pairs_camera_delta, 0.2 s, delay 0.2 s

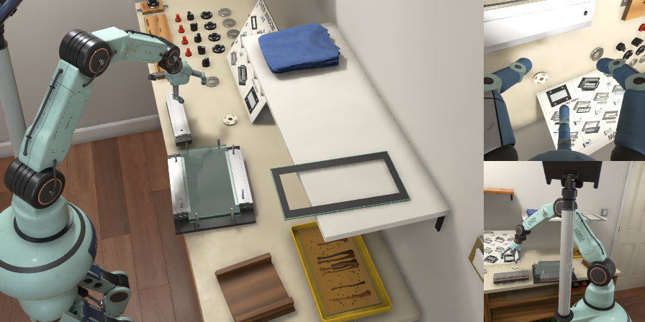R -191 -264 2048, 20 30 94, 35 -91 22, 98, tips 0 -57 147, 49 28 147, -49 28 147. Base. Camera 1491, -3 -68 -73

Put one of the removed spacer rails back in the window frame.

position x=-23 y=+18 z=+26 rotation rx=-13.7 ry=+12.8 rz=+30.7 grip=-1 thumb thumb_x=+0 thumb_y=+0 thumb_z=+0 index index_x=+0 index_y=+0 index_z=+0 middle middle_x=+0 middle_y=+0 middle_z=+0 | base forward=+0 left=+0 turn_left=+0.0
